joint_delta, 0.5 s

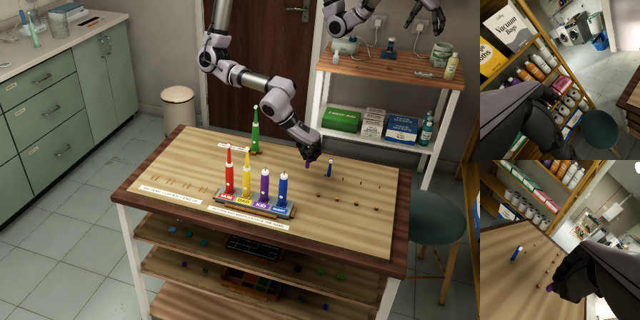R joints -6 19 97 38 -53 -31, 454 -329 169, 9 2 -100, 89 44 9, 1, tips 15 38 124, 21 53 125, 5 55 125, -12 43 56, -28 40 51. L joints 24 2 120 2 -107 1, 520 278 461, 0 0 -100, -100 0 0, 96, tips 15 12 123, 26 -105 124, 5 -106 125, -16 -106 122, -40 -102 103. Torso joints 781. Base. Camera 1024 -1324 953, -54 61 -58, 75 66 0

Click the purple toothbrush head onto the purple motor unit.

R352712593521632740499t502520492i499491496m500487493r500499501l500500500 L500499500498501499500
